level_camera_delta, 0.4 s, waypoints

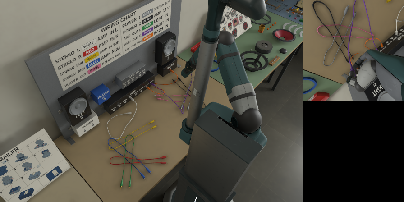R 246 1154 1229, 31 49 82, -66 73 -19, 1, tips 19 35 106, 18 56 108, 7 45 63. Base. Camera 1326, 0 77 64, 100 0 0

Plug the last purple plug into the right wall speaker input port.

R455471518492461477499t501512493i502490494m500500501 B500500500
